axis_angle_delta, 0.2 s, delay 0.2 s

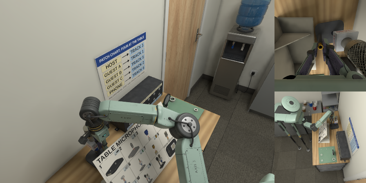R 704 67 174, 0 0 -100, 99 14 0, 15. Base. Camera 266 166 828, 62 -45 -64, -62 -78 -6

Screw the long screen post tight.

position: 0.0 0.0 0.0; rotation: 0.00 0.00 -1.00 50.2; gripper: 0.7
base: 0.0 0.0 0.0
